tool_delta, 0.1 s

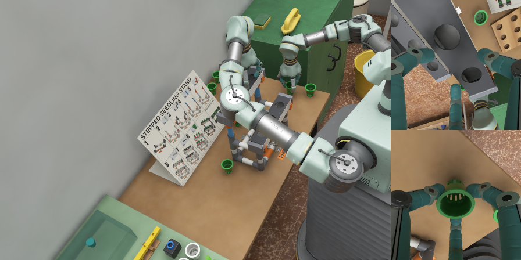R 201 1274 1288, 0 100 0, 90 0 -43, 37, tips 0 -25 146, 21 12 147, -25 14 146. L 0 991 1071, 0 100 0, -84 0 54, 65, tips 0 41 147, 35 -20 147, -35 -21 146. Base. Camera 1329, -15 75 64, 98 20 0

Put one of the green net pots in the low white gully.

R492506448500500500485t500507498i490494496m509495497 L538499480500496508500t500500500i500500500m500500500 B500500500
